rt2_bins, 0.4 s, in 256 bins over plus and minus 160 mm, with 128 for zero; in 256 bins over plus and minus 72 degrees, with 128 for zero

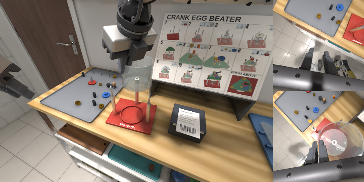R 437 30 268, 36 24 -90, 56 -83 0, 5. L 376 300 228, 33 -6 -94, -17 -99 0, 27. Base. Camera 127 -1 420, 80 -2 -60, -2 -100 0

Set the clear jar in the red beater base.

0 129 133 120 128 128 128 255 128 128 128 128 128 128 192 128 128 128
